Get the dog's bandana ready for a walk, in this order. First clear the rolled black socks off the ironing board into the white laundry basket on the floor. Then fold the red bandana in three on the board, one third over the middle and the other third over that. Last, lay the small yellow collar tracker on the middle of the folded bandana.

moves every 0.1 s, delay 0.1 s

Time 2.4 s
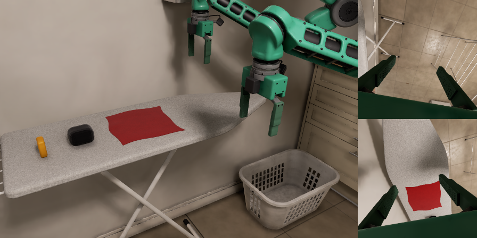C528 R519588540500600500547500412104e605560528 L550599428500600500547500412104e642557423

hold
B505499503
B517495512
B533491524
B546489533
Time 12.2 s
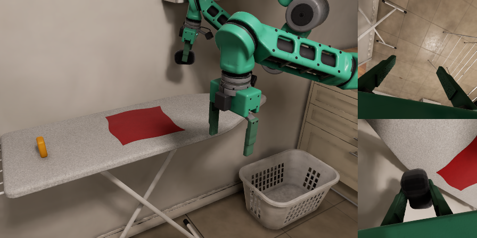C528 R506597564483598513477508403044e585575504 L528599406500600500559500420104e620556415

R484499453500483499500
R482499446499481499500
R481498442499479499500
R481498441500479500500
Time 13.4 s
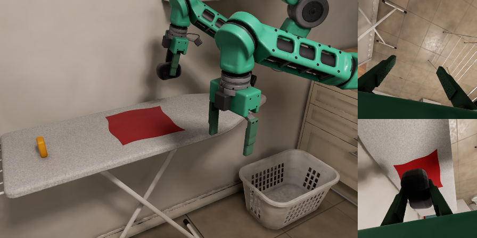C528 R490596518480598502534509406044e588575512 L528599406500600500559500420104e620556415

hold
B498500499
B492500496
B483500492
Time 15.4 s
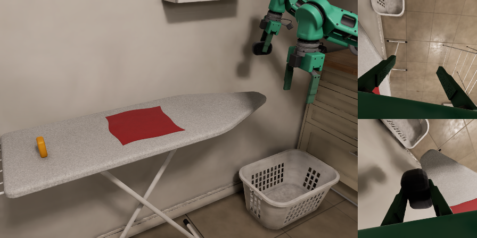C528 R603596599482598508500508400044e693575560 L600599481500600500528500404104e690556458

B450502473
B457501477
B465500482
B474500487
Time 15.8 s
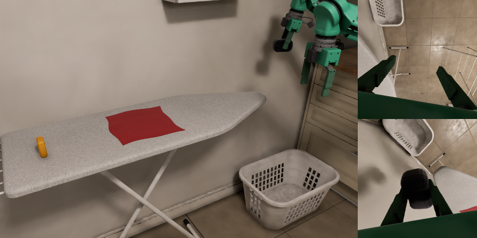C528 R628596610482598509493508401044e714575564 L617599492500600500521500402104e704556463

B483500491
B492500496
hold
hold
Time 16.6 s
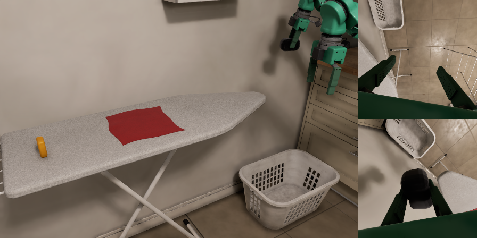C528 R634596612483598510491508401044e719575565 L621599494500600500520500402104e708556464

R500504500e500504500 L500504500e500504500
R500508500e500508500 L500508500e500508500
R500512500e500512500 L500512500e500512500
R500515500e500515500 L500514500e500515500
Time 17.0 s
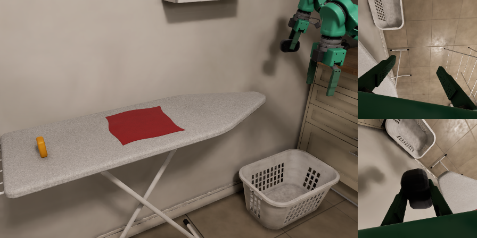C528 R634599612482598510491508401044e720578565 L621602494500600500520500402104e708559464

R500518500e500519500 L500519500e500519500
R500522500e500522500 L500522500e500522500
R500525500e501524500 L500526500e500524500
R500529500e501526499 L500528500e501526500
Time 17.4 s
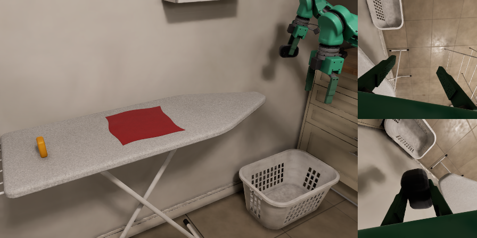C528 R634607612482598510491508401044e720586565 L621610494500600500520500402104e708567464

R500530500e502527499 L500530500e501527500
R500528500e501527500 L500528500e500527500
R500526500e500526500 L500527500e500526500
R500524500e500525500 L500524500e500525500
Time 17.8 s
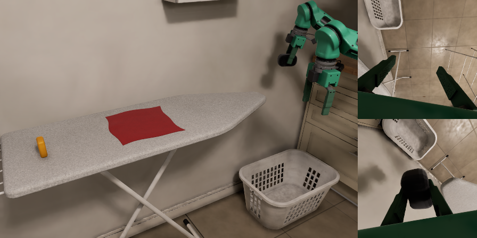C528 R634618612483598510491508401044e720596565 L621621494500600500520500402104e708577464

R500523500e500524500 L500524500e500524500
R500523500e500524500 L500524500e500524500
R500524500e500524500 L500524500e500524500
R500524500e500524500 L500523500e500524500
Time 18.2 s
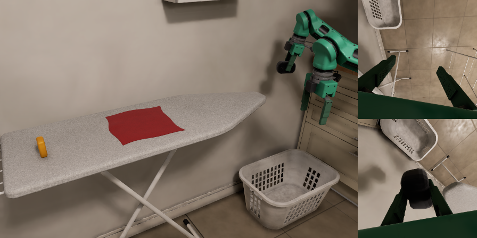C528 R634627612483598510491508401044e720605565 L621630494500600500520500402104e708586464

R500524500e500524500 L500524500e500524500
R500523500e500524500 L500523500e500524500
R500524500e500524500 L500525500e500524500
R500524500e500524500 L500524500e500524500
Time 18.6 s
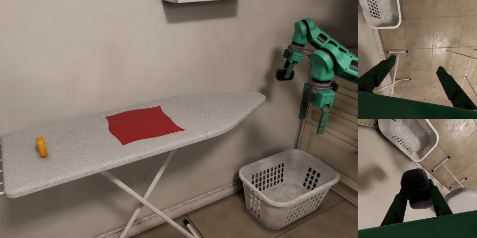C528 R634635612483598510491508401044e720612565 L621638494500600500520500402104e708593464

R500523500e500524500 L500523500e500524500
R500524500e500524500 L500524500e500524500
R500524500e500524500 L500524500e500524500
R500524500e500524500 L500524500e500524500
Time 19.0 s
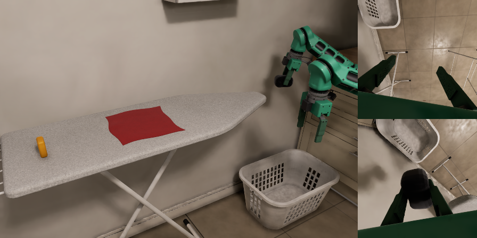C528 R634645612483598510491508401044e720623565 L621649494500600500520500402104e708605464

R500524500e500524500 L500524500e500524500
R500524500e500524500 L500524500e500524500
R500523500e500524500 L500524500e500524500
R500524500e500524500 L500524500e500524500
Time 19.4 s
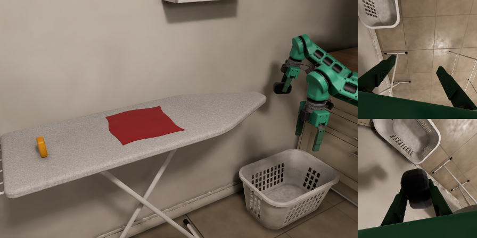C528 R634654612483598510491508401044e720633565 L621658494500600500520500402104e708614464

R500523500e500524500 L500523500e500524500
R500525500e500524500 L500524500e500524500
R500523500e500523500 L500523500e500523500
R500524500e500523500 L500524500e500523500
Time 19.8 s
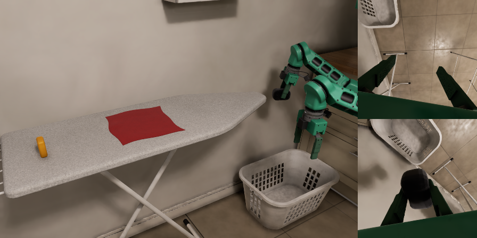C528 R634663612483598510491508401044e720642565 L621667494500600500520500402104e708623464

R500522500e500523500 L500522500e500523500
R500522500e500523500 L500522500e500523500
R500523500e500523500 L500523500e500523500
R500523500e500523500 L500523500e500523500
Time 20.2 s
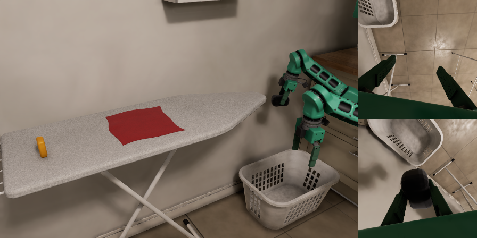C528 R634672612482598510491508401044e720650565 L621675494500600500520500402104e708632464

R500522500e500523500 L500522500e500523500
R500522500e500523500 L500522500e500523500
R500523500e500523500 L500523500e500523500
R500524500e500523500 L500524500e500523500
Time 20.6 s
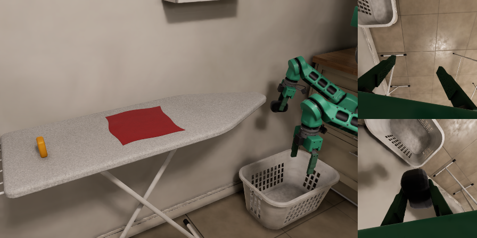C528 R634681612482598510491508401044e720659565 L621684494500600500520500402104e708640464

R500523500e500523500 L500523500e500523500
R500522500e500523500 L500523500e500523500
R500522500e500523500 L500522500e500522500
R500521500e500522500 L500520500e500521500
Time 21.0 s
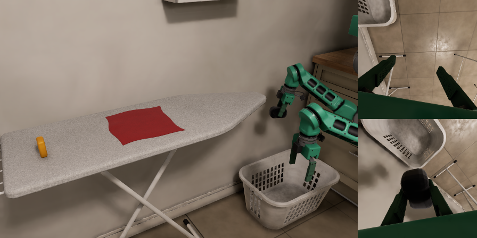C528 R634689612482598510491508401044e720668565 L621693494500600500520500402104e708649464

R500518500e499520500 L500517500e500520500
R500514500e498517501 L500514500e499518500
R500510500e499513501 L500511500e500513500
R500506500e499507500 L500506500e500507500
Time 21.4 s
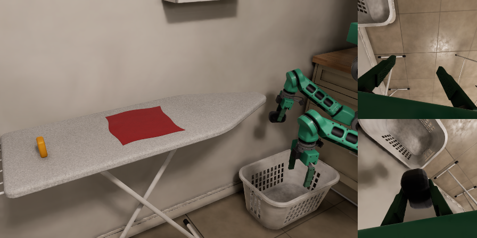C528 R634695612483598510491508401044e719675565 L621699494500600500520500402104e708656464

L500503500
hold
hold
hold
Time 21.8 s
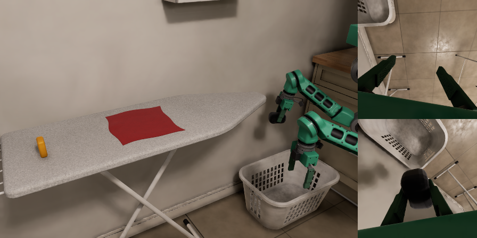C528 R634696612483598510491508401044e719675565 L621699494500600500520500402104e708657464

R508514502500498499500
R517529504501497498500
R526543505501495497500
R530548506502494497500
R532551507502493497500
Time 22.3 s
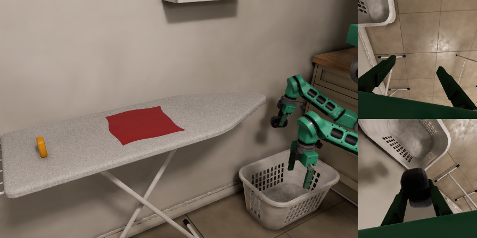C528 R640707614485598510496509401044e727677559 L621699494500600500520500402104e708657464

R532552507502494497500
R532552507502494497500
R531552507502494496500e514500477
R531552507502493496500e509499478 L500500500
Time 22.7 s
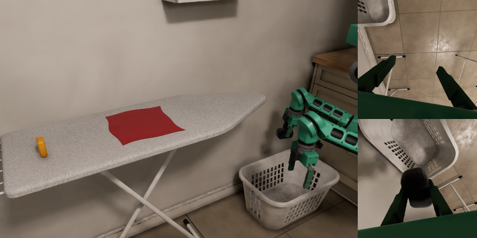C528 R653727616488599511505512401044e734676550 L621699494500600500520500402104e708657464

R530552507502493497500e506500480 Le500501500
R529552506502494497500
R527553504502494497500
R525554503502494497500
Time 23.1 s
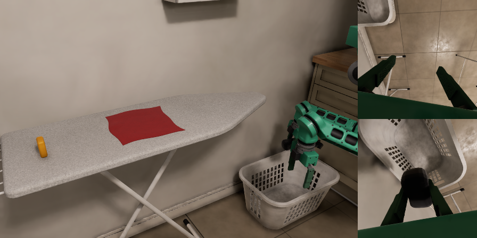C528 R664746618491599512514513402044e735676543 L621699494500600500520500402104e708657464

R524556502502494497500
R521556501502494497500
R518556500502494497500
R516557499502494497500
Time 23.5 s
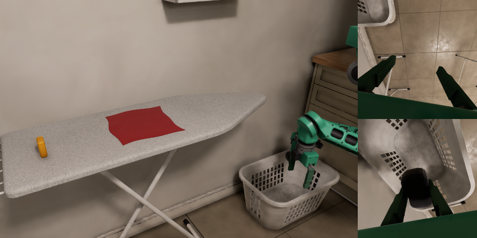C528 R673768619494599513523514404044e733678540 L621699494500600500520500402104e708657464

R514557498502495497500
R512559495502495497500
R510559494502495497500
R508558493502495497500
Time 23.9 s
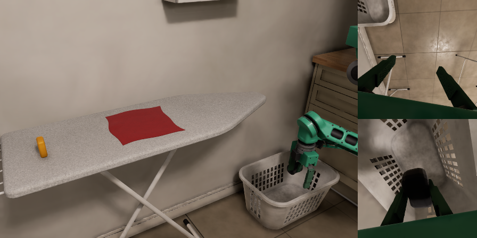C528 R678790618497599515530515406044e730682544 L621699494500600500520500402104e708657464

R506558493502495497500
R506559493502495498500
R506558493502495498500
R505557493501495498500e476511531
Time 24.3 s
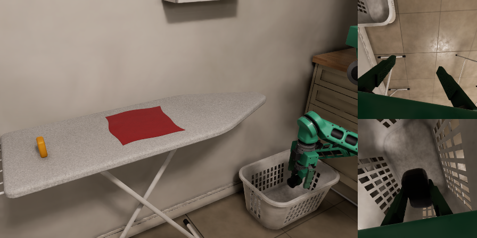C528 R680813615500598517537516409044e724687552 L621699494500600500520500402104e708657464

R505556493501496498500
R503550496501497498500
R503543497
R501535499
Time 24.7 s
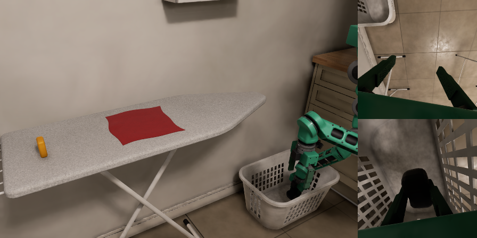C528 R682834613502598519542516411044e713691566 L621699494500600500520500402104e708657464

R502530498500499500540
R500519498500499500540
R500508498500500500540
R500502499500500500540
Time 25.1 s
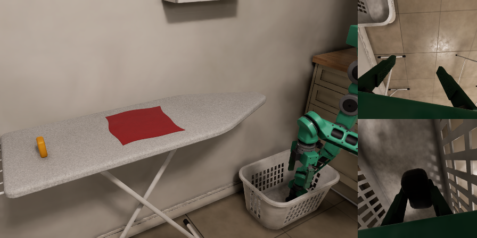C528 R682843613501598519543517411045e701691579 L621699494500600500520500402104e708656464

R502501498499500499540
R502500499499500500534
R499499501500500500500
hold
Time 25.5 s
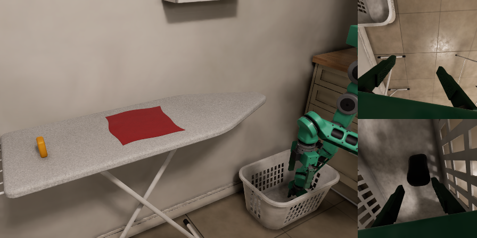C528 R682844612501598519543516411075e701691579 L621699494500600500520500402104e708656464

R500500500
hold
hold
hold
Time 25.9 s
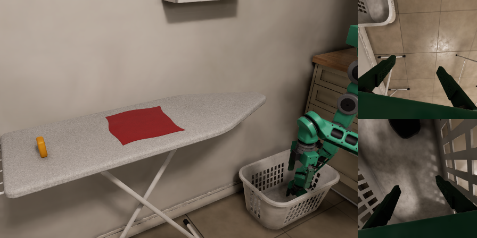C528 R682844612502598519543516411088e701691579 L621699494500600500520500402104e708656464

hold
R500492501
R500483501
R501477499
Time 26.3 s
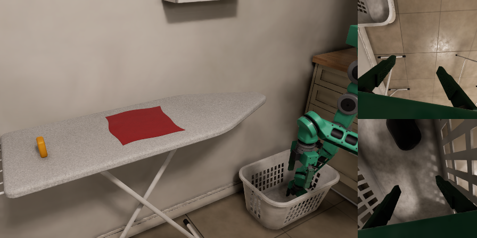C528 R682842613502598519543517411088e706692573 L620699494500600500520500402104e708656464

R501471499500501500500
R498458503500502501500
R495444507499503502500
R495438508499504503500
